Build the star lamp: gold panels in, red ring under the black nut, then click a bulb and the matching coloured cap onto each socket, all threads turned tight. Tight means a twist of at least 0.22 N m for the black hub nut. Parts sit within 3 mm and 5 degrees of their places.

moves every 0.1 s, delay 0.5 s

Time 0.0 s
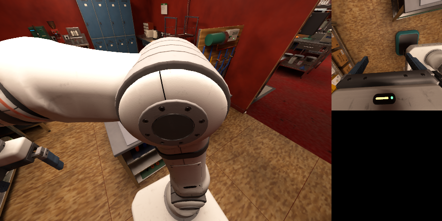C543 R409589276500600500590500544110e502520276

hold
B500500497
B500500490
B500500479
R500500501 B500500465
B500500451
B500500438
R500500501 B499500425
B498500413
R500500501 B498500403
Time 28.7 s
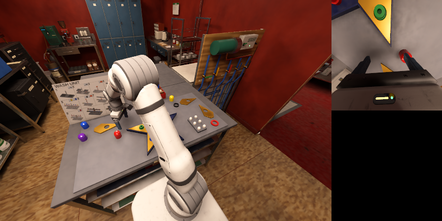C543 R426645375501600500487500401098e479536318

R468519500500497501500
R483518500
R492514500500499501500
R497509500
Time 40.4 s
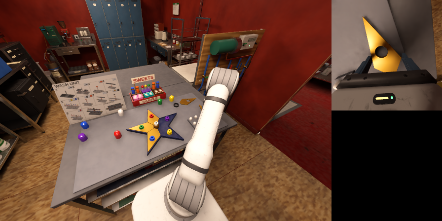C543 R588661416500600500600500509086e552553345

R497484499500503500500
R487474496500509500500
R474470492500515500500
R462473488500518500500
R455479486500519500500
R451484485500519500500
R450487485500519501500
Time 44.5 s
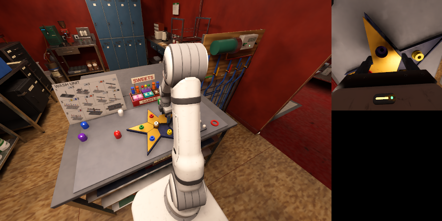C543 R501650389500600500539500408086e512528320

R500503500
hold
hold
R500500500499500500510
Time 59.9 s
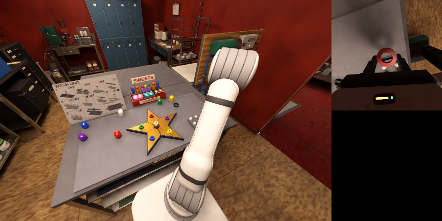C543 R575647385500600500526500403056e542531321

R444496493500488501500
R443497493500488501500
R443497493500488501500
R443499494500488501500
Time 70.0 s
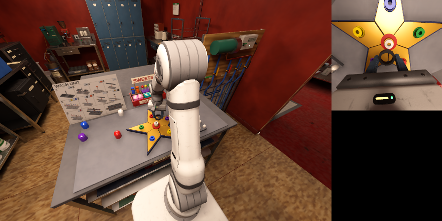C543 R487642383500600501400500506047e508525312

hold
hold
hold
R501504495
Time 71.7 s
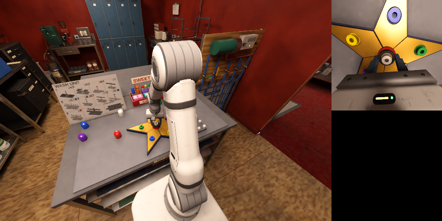C543 R484652376500600501400500495047e506526314

R500503500500557501500
R500503500500558501500
R500503500500558502500
R500503500500558502500
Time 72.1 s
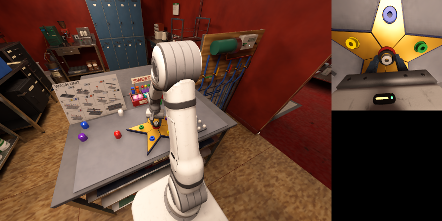C543 R484652376500600501401500511047e506526314

R500503500500558502500
R500503501500558501500
R500503501500558501500
R500503501500558501500
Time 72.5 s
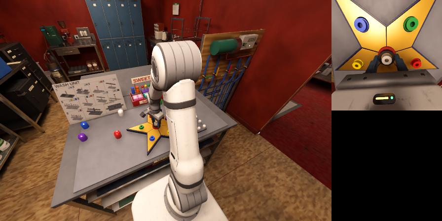C543 R484652376501600501435500576047e506526314

R500503501500558501500
R500503501500558501500
R500503501500558501500
R500503501501558501500
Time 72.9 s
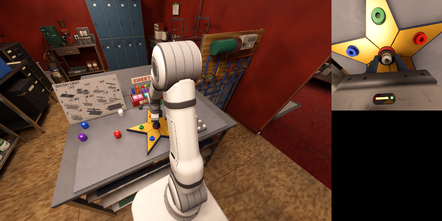C543 R484652376500600500509500600047e506526314

R500503501501558501500
R500503501501558501500
R501503501500558501500
R501503500500558501500
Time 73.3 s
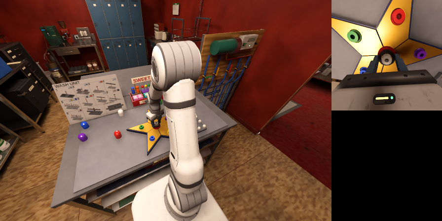C543 R484652376500600500578500563047e506527315

R501503500501559501500
R501503500501558502500
R501503500501558502500
R501503500501558501500
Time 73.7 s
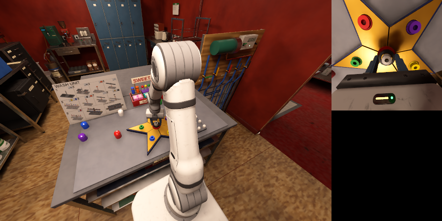C543 R484652376501600500599500488047e505527314

R501503500501558501500
R501503500501558501500
R500503500501558501500
R500503500501557501500
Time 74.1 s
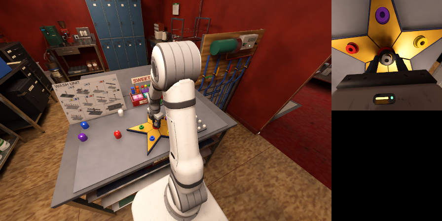C543 R485652376501600500567499426047e506527314

R500503500501550501500
R500503500501539501500
R500503500500525500500
R500503500500514500500
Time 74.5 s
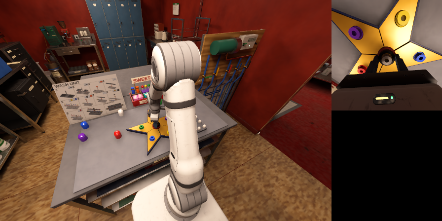C543 R485652376500600500484500401047e506527315

hold
R500502500500503500500
hold
hold
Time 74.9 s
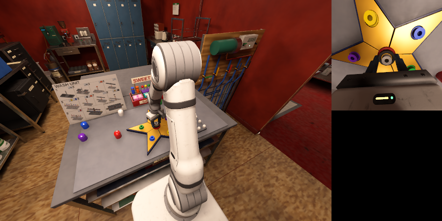C543 R484652376500600500425500434047e506527314

R500502500500500500510
hold
hold
R500502500
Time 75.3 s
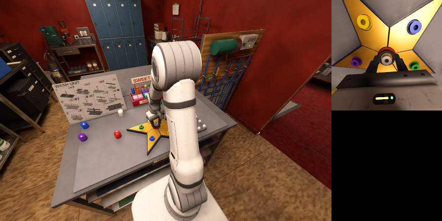C543 R484652376500600500418500443047e506527314

hold
hold
hold
R500500500500488500500
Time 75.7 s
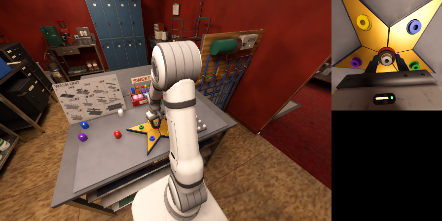C543 R484652376500600500417500444050e506527314

R500500500500473500500
R501500500500458500500
R501499500500449500500
R500499500501444499500
R500500500501443499500
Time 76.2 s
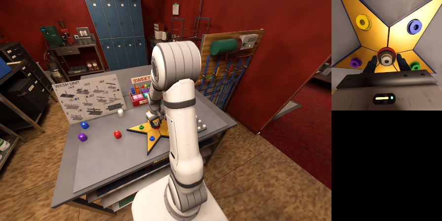C543 R484653376500600500417500444057e506527315

R500500500500443499500
R500500501500443500500
R500500501500442500500
R500500500500442500500
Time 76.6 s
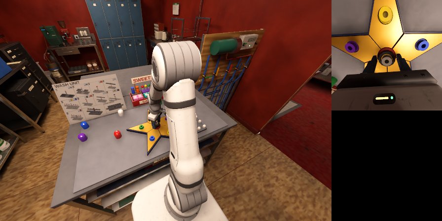C543 R485653376500600500456500410057e506527315

R500500500500442499500
R500500500500443499500
R500500500500443499500
R500500500500443500500
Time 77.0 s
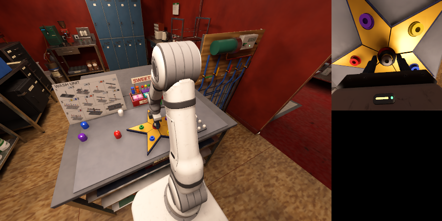C543 R485653376500600501534501406057e506527314

R500500500500442500500
R500500500501442500500
R499500500501442499500
R499500499500443499500
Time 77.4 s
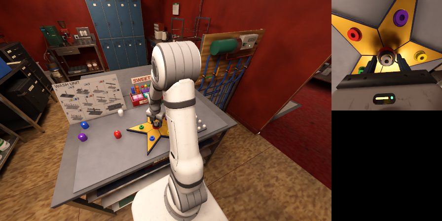C543 R485653376500600500595500469057e506527315

R500500500500443499500
R500500500500443500500
R500499500500442500500
R500499499500442499500
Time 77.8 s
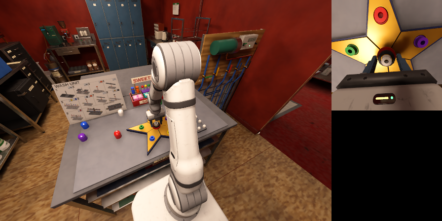C543 R485653376499600501588500547057e506527315

R500500500501443499500
R500500499501443500500
R500500499500443500500
R501500500500442499500
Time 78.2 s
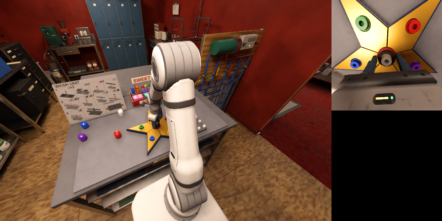C543 R484653376499600500527500596057e505527315

R500500500500442499500
R500500500500444500500
R500500500500452500500
R501500500501462500500
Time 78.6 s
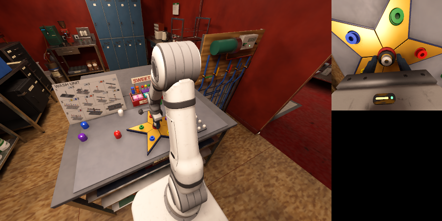C543 R484653376499600501449499586057e506527315

R500500500501475500500
R500499499500486500500
hold
hold
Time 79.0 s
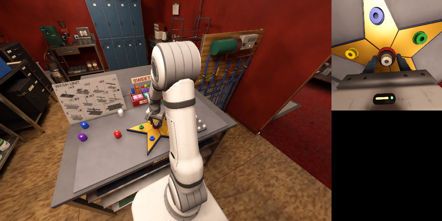C543 R484653376500600500406500533057e505527315

hold
R500500500500500500479
hold
hold
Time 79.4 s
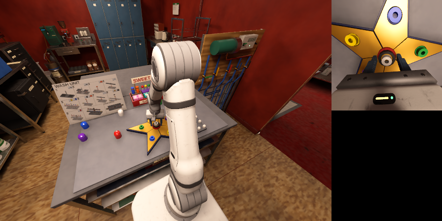C543 R484653376500600500400500493057e506527314

hold
hold
hold
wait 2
R500500500500513500500
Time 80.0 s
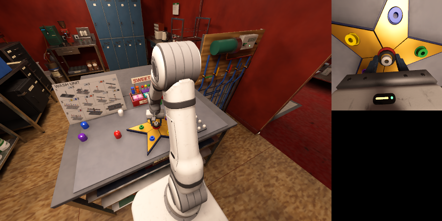C543 R484653376500600500400500493047e505527315

R500500500500527500500
R500500500500541501500
R500500500500550501500
R500500500500556501500
R500500500500558501500
R500500501500558501500
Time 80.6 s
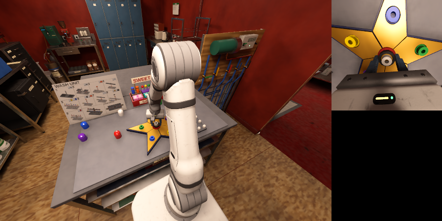C543 R484653376500600500400500498047e505527315

R500500501500557501500
R500500501500557501500
R500500501500558501500
R500500501501558502500
